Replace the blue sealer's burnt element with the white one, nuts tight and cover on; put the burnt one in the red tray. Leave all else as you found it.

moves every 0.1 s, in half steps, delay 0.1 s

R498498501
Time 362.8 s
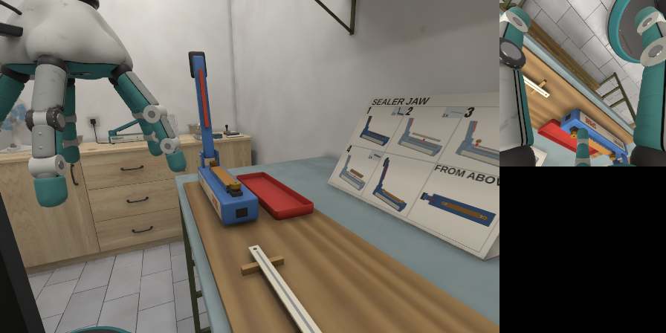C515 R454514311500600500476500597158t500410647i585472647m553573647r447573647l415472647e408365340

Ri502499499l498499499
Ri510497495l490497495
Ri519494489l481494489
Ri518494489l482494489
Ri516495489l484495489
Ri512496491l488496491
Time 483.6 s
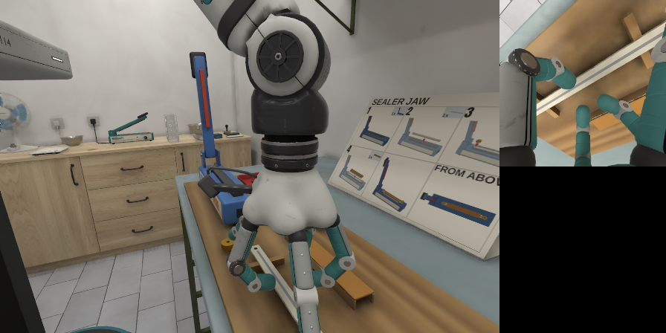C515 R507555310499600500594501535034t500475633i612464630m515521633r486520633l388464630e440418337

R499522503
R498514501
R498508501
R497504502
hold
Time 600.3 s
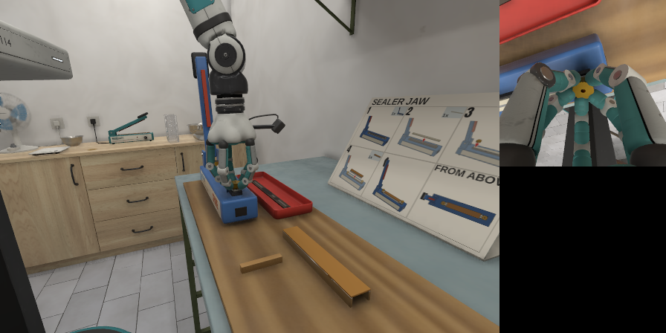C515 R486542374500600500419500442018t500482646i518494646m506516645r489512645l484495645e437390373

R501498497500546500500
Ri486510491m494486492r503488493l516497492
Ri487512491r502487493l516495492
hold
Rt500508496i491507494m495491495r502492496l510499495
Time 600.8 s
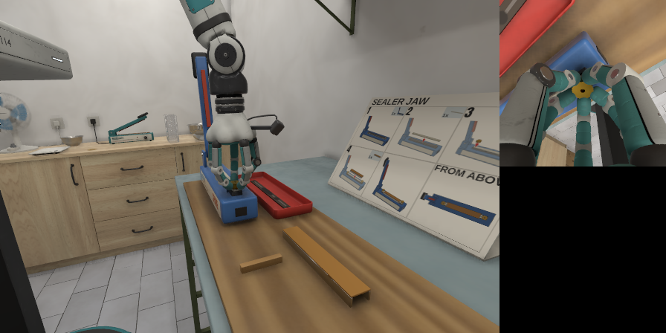C515 R486542374500600500405500470018t500482646i516491646m510514645r492514644l483497645e437390373

Rt500502499i498502499m499498499r500498499l503500499
R499498498t500499500i500499500m501500500r500499500l499503500
Ri501499500m501500500r499500500l499503500
Rt500499500i501500500l499502500
Rt500499500i501500500m500500499r499500500l499502500
Rt500496500i504499500m502503499r498502499l496501499
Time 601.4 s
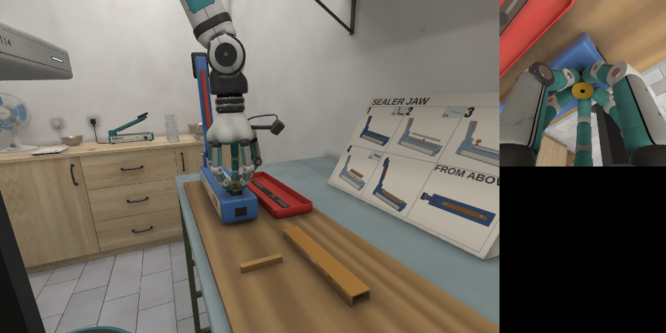C515 R486542374500600500404500470023t500480646i517489646m511516646r491517645l481495646e437390373

Rt500494500i506500500m505506500r495505500l494498499
Ri506501501r494505501l494496500
Ri505502501r496503502l496496501
hold
R499496498i502501500
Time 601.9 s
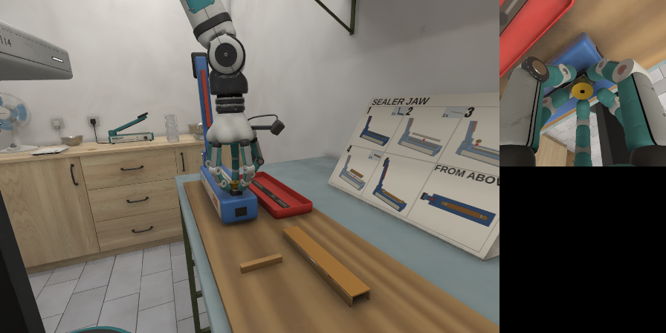C515 R486542374500600500404500470036t500474646i524491647m515522646r485521646l475493646e437390373

R499490498
R497476499r499500500
R497464499
R498458501
R499464498
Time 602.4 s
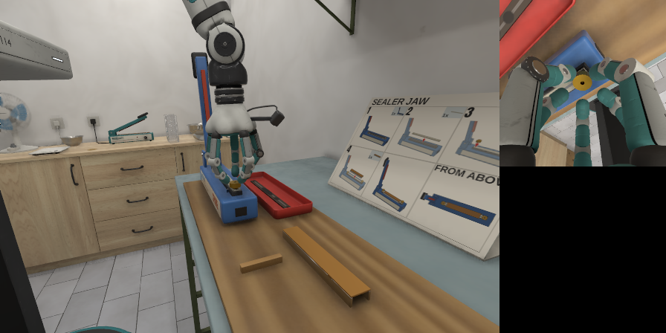C515 R486537374500600500404500470037t500474646i525491646m516522646r485521647l475492646e435386373

R499478498
hold
hold
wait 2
Rt500498501i502500501m501500501r500501501l498499501
Rt500487505i514496504m507510505r493510504l487495504
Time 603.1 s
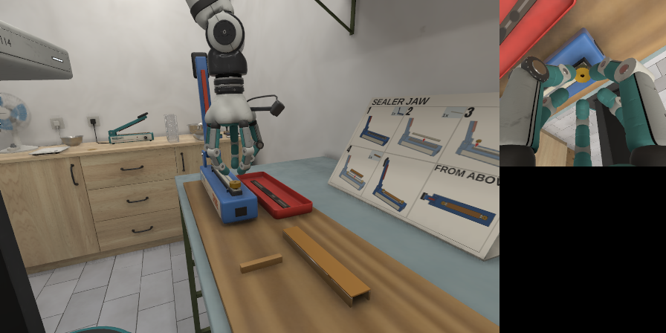C515 R486533374500600500404500470037t500474646i525491646m516522646r484521647l475492646e433383373

Rt500466506i542487506m520527506r480528505l458486506
Rt500451503i574476490m531542502r469543502l426476491
Rt500452496i566479484m530541496r470541496l434478485
Rt500467494i544486482m520528494r480528494l456486482
Rt500483495i518494489m510514495l481494487
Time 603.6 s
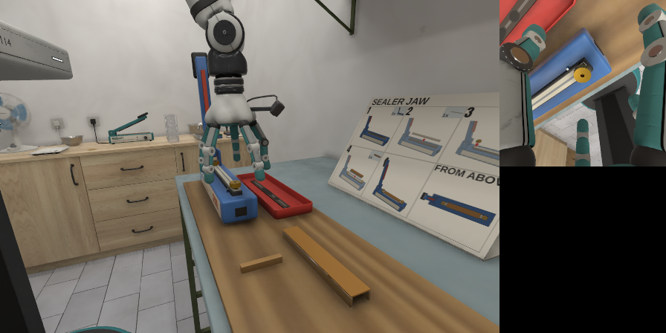C515 R486533374500600500404500470143t500420650i595469642m547564650r454564650l405469643e433383373

Ri512496491l490497492
Ri508497493
Rt500500499
R499498498502498499500
R505500492502488499500i502499498
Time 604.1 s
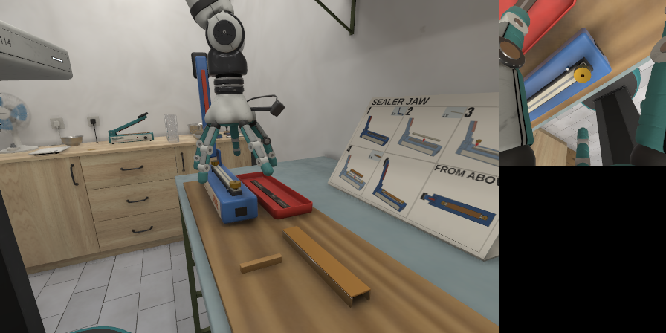C515 R486533374500600500405500470158t500410646i611464631m553573647r448572647l394466636e433383373

R510500485500474500500
R513500478500460500500t500500501
R517500474500452500500i501500499
R518500471500448500500
R519500473500448500500
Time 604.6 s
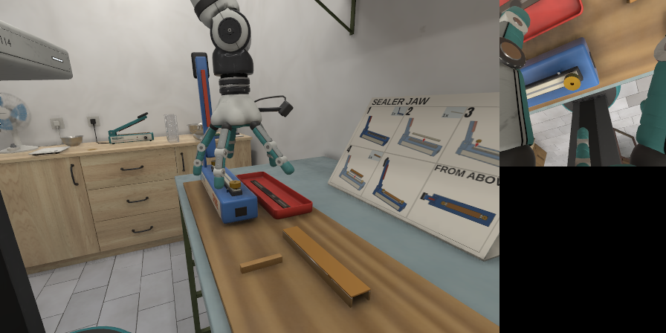C515 R490533369500600500419500441158t500410647i613463629m553573647r448572647l394466636e434385370

R519500473500448500500
R519500473500448500500
R519500473500446500500
R519500473500446500500
R518500471500448500500
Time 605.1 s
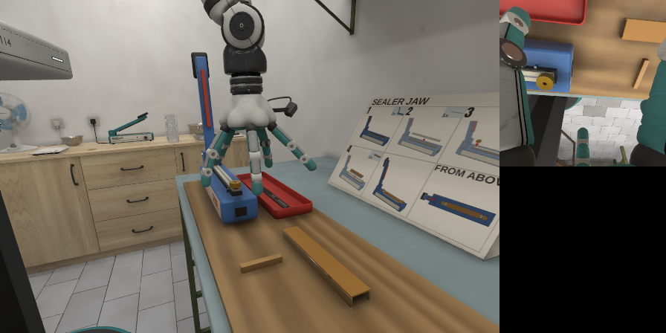C515 R496534362500600500457500410158t500410647i613463629m553573647r448572647l394466636e436388366

R519500473500448500500
R519500473499448498500
R517502474499448498500
R517500474500448500500
R519500473500448500500
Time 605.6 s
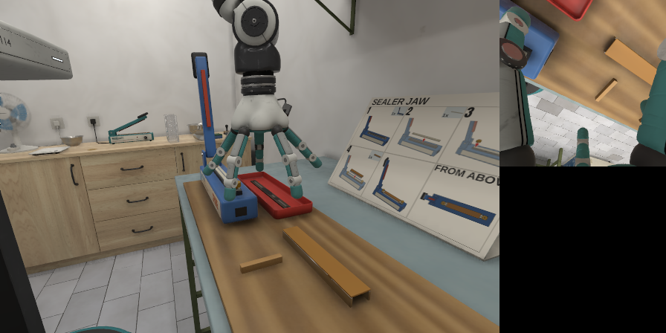C515 R501534355500600500505500400158t500410647i613463629m553573647r448572647l394466636e437391362

R519500473500448500500
R519500473500448500500
R519500473502448499500
R517502474500446500500
R517500474500446500500
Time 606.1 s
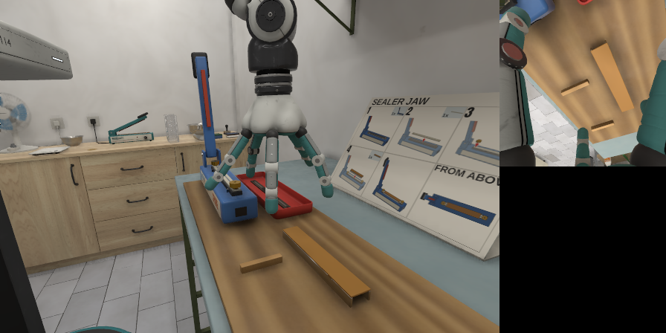C515 R506535347499600501551501414158t500410647i613463629m553573647r448572647l394466636e439396358

R519498473499448498500
R519500473499448498500
R519502473500448500500
R519500473500448500500
R517500474500448500500
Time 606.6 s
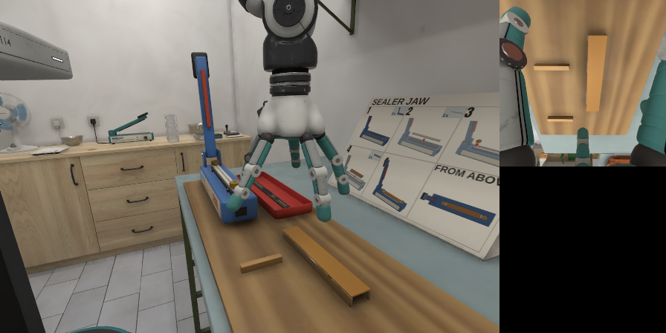C515 R512535340499600500586501449158t500410647i613463629m553573647r448572647l394466636e440401355

R520498474500448500500
R517500474500448500500
R517500474499448498500
R515504475499448498500
R514512480500452500500
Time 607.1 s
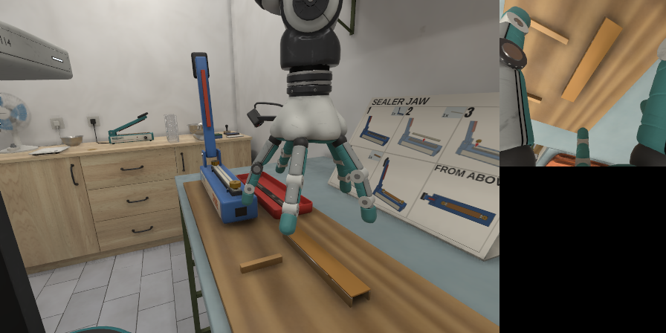C515 R517536333500600500600500496158t500410647i613463629m553573647r448572647l394466635e442406351

R510520485500458500500
R505534492500466500500
R501542497499472498500
R497540499499478498500
R497532499500484500500
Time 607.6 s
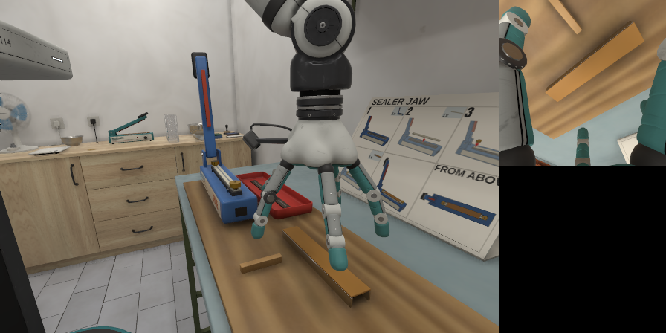C515 R519544330500600500595501530158t500410647i613463629m553573647r448572647l394466635e444415349

R498520501500492500500
R498510501
hold
hold
hold
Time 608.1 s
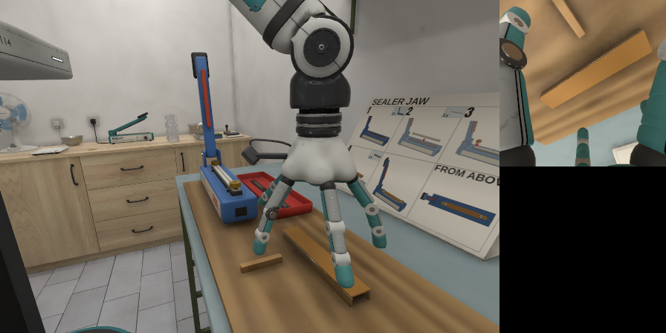C515 R519549330499600500594501535158t500410647i613463629m553573647r448572647l394466635e444419349

R501512513500498500500t500502500m499498500r501498500l493498494
R505526527t500506500m497495500r503495500
R505530527t500509500m495493500r505493500
R504528519t500510500m494492500r506492500l497499497
R501524509501500497500t500509499m494492499r506492499
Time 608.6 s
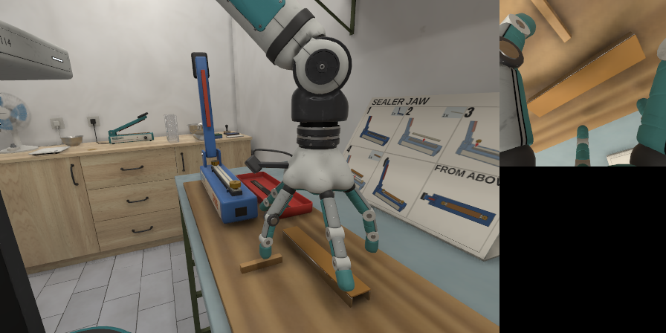C515 R520553334499600500593501536152t500416647i613463629m550568647r451568647l388464631e445424351

R497522502t500507499m494492499r506492499
R497514499t500506500m494492500r506492500
R498510501t500506500m494491500r506491500
R498504501t500507500m493491500r507491500
Rt500507500m493491500r507490500
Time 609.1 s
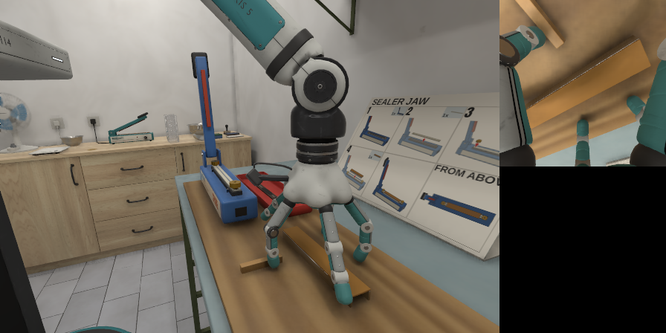C515 R521559335500600500593500536123t500428647i613463629m540555647r460555647l389464631e446428352

Rt500508500m493491500r507491500
Rt500508500m493491500r507491500
Rt500508500m493490500r507490500
Rt500508500m493490500r507490500
Rt500508500m493490500r507490500
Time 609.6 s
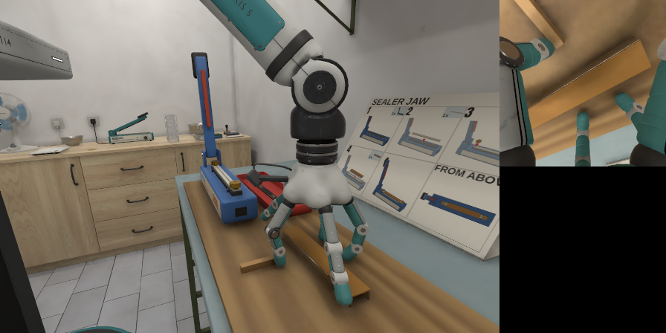C515 R521559335500600500593500536089t500441647i613463629m529540647r471540647l389464631e446428352

Rt500510500m493490500r507490500
Rt500511500m493490500r507490500
Rt500511500m493490500r507490500
Rt500511500m493490500r507490500
Rt500511500m493490500r507490500
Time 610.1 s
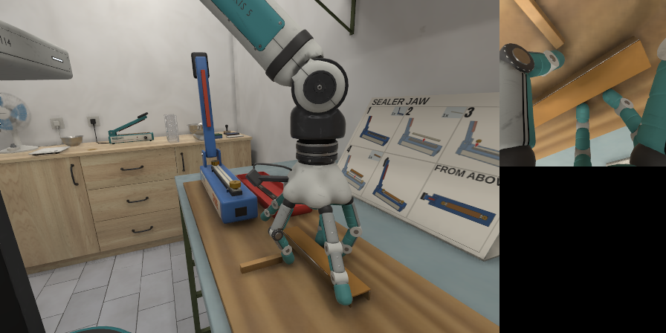C515 R521559335500600500593500536056t500456647i613463629m519526647r481526647l389464631e446428352

Rt500511500m493491500r505494500
Rt500511500m496495500r504495500
Rt500511500m497496500r503496500
Rt500512500
Rt500501499m498497499r502498499
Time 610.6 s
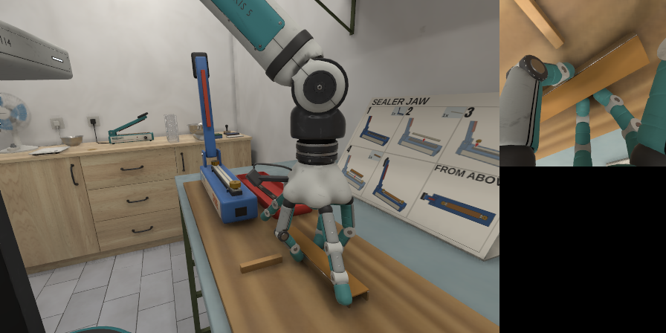C515 R521559335500600500593500536031t500472647i613463629m512517647r488517647l389464631e446428352

Rt500503497i497501503m496494496r503494496l500500499
Rt500506495i494502505m494491494r505491494l503501502
Rt500508496i494502505m495493496r504493496l506502505
Rt500509496i494502505l505501504
R498490501i494502505m497494498l504501503
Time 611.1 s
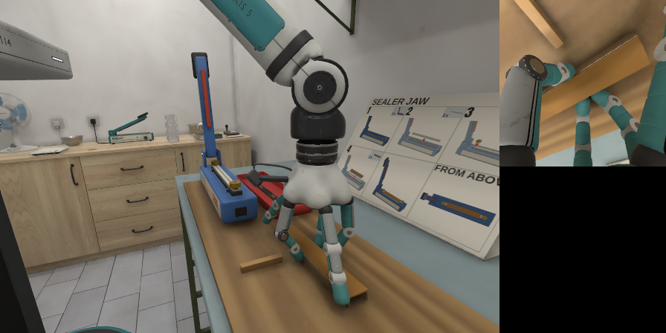C515 R521559335500600500593500536027t500472646i607465634m510515646r489515646l396467637e446429352

R498482501i494502505r502495498
R498472501i494502504m498493497r502494498l501500501
R497466499i494502504
R497464499i494502504
R497468499i494502504
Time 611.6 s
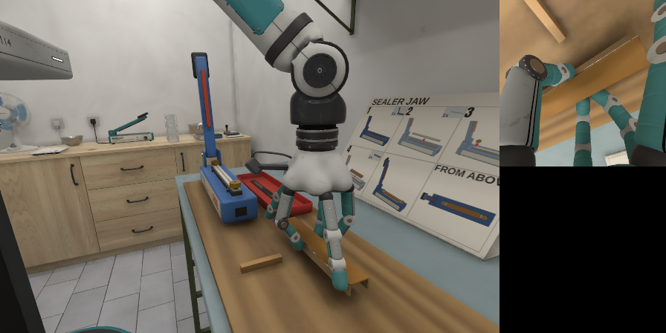C515 R521553335500600500593500536027t500472646i599468640m510515646r489515646l400467640e446424352

R498478501
hold
hold
hold
R497462499m499493497r501494497l501500501
R497428502
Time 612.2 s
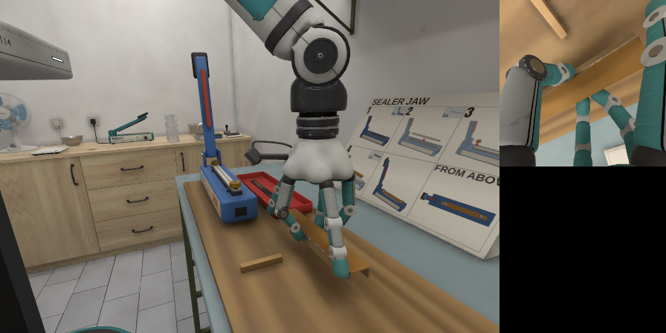C515 R521550335500600500593500536027t500472646i594469643m510515646r489515646l400467640e445420352

R490420515
R477440532
R464464557
R450484576
R442494590
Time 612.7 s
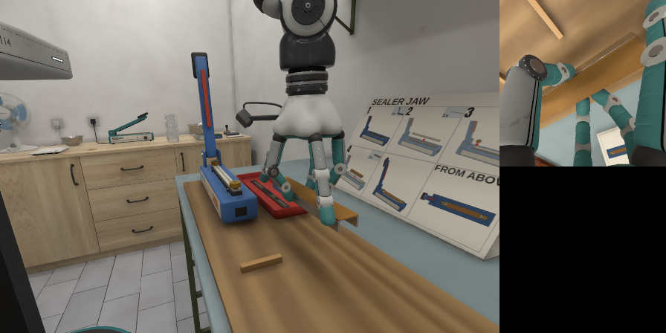C515 R516535342501600500593500535027t500472646i594469643m511515646r489515646l402468641e442403356

R441496591500502500500m499492497r500493498
R441498591
R441498591
R441498591
R441498591
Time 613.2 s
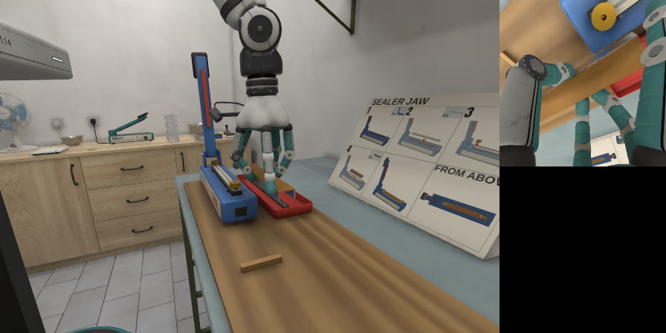C515 R501534366501600499594499535027t500471646i594469643m511515646r489515646l402468641e438391368

R441498591501502502500
R441498591
R439498590500500500500m500492497
R442498586500500500500
R451502574
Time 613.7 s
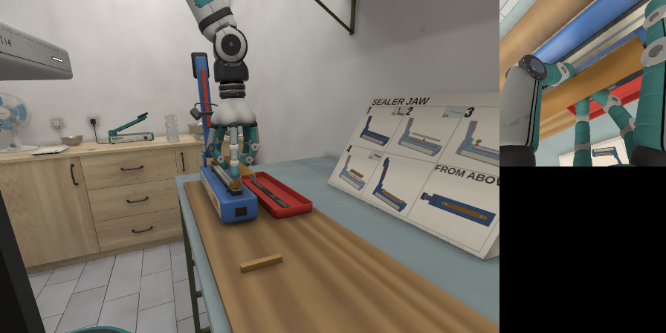C515 R487534389500600499594500534027t500471646i594469643m511515646r489515646l402468641e433384383

R462506558
R477510532
R490510511
hold
R499500498
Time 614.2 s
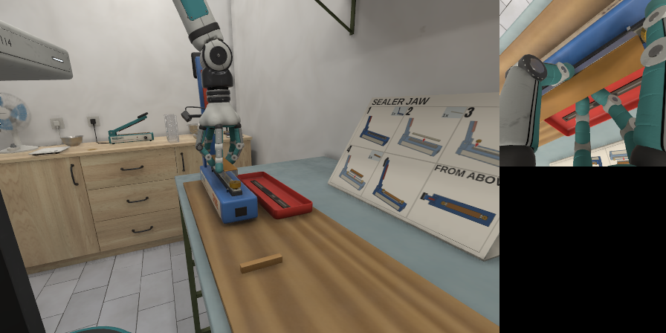C515 R477536404500600499594500534027t500471646i594469643m511514646r489515646l402468641e431384391

hold
hold
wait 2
R500498496m501492497r499494498
hold
hold
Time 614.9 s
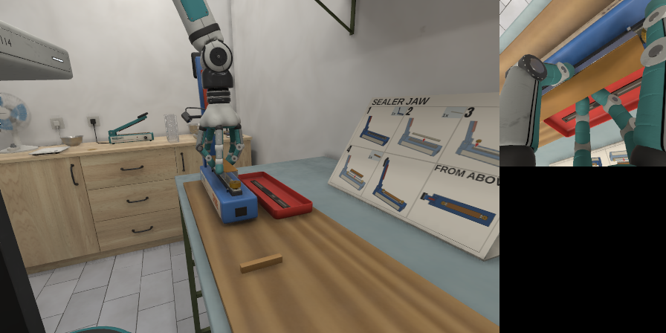C515 R477537404500600499594500534027t500471646i594469643m511514646r489515646l402468641e431384391

hold
R499506498
R501514497500502500500
R501516497
R498514497
R497510499
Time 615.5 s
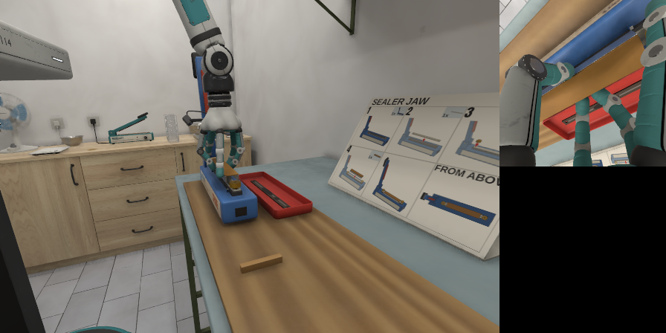C515 R478539404500600499594500533027t500471646i594469643m511514646r489515646l402468641e432386391

R497510499
R499510498
R498512497
R499510498
R499508498
